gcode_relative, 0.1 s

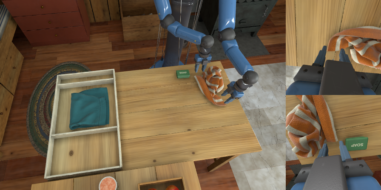R 388 193 93, 14 5 -99, 34 -94 0, 39. L 578 367 77, 4 -24 -97, -95 -32 4, 45. Base. Camera 1287 -20 1107, -52 -11 -85, -20 98 0

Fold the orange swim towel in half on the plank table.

T1 G91 G1 X-2.3 Y2.0 Z-5.0 A-0.5 B0.4 C0.0 S39.0
T2 G91 G1 X1.1 Y-0.2 Z-5.3 A-0.2 B0.3 C0.0 S44.6
